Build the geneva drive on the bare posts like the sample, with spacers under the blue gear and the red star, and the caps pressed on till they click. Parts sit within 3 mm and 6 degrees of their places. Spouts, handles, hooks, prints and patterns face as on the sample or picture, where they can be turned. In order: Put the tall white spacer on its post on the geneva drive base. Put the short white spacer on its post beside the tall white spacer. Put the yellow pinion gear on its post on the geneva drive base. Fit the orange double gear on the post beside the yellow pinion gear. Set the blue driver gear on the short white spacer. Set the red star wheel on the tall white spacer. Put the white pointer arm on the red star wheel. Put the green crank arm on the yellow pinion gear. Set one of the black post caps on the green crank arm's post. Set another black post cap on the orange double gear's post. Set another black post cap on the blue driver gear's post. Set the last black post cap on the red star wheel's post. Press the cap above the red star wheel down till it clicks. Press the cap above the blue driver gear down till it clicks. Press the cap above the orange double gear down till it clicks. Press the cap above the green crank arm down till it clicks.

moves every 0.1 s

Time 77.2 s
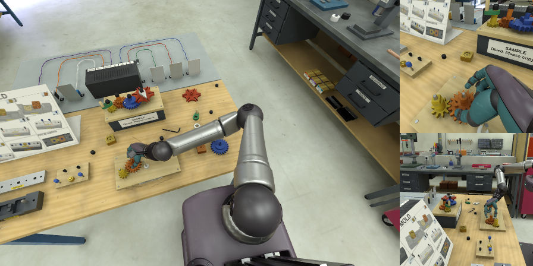C558 R422692333448579468448500585035t515513625i515582626m507543568r490541560l478540554e548635353

R514465504500503500500m499500506l501498503e514476502
R528469507500507500500r500499505l501499503e528481498
R544479511500511500500r500500502e542491491
R557489514500514501500r500500502l501500502e555500483
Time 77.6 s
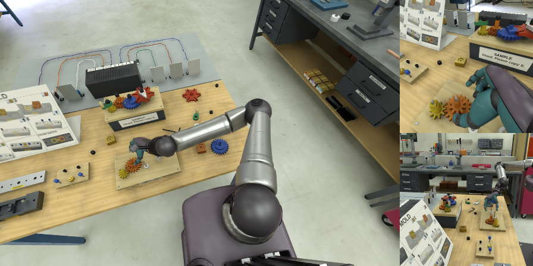C558 R429682335446579472453500589041t515508624i515585625m506543574r490540565l479539558e555629352

R565495516500515501500e564502476
R569498516500516500500l500500501e566503470
R569499515500516500500l500501501e566501465
R569499514500517500500e565500460
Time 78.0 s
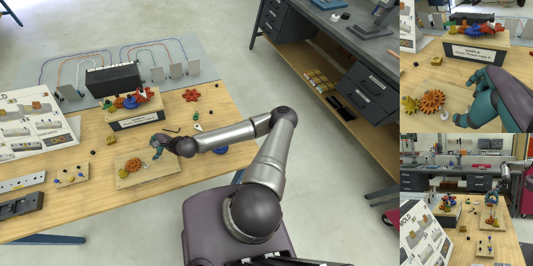C558 R451681341442579482470500595041t515508624i515585625m506543574r490540566l479539559e577630343

R569499514500517500500e562497455
R570500513500517500500e560494449
R570500512500516500500e557491443
R569500511500516500500e553489439
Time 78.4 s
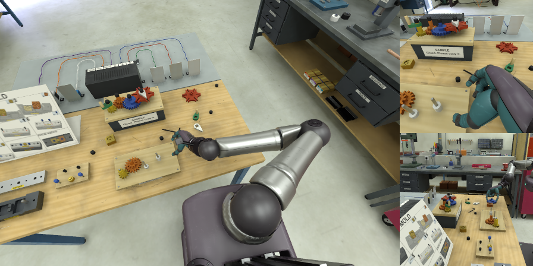C558 R474681347439579494490500599041t515508624i515585625m506543574r490540566l479539560e598628327

R569499510500517500500e547486436
R569499509500517500500e542484432
R570499508500517499500e539481428
R570500507500516499500e531481426
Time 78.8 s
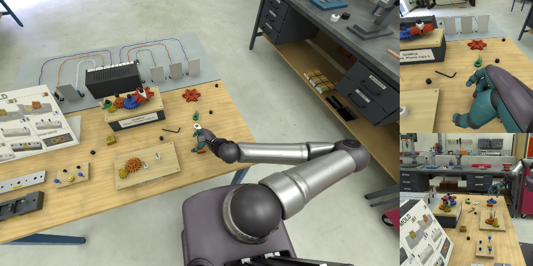C558 R497681351439579506509500600041t515508624i515585625m506543574r490540566l479539560e613624304

R570500506500516500500e524480424
R569501506500517500500e519479427
R568505505500517500500
R565513504500516500500
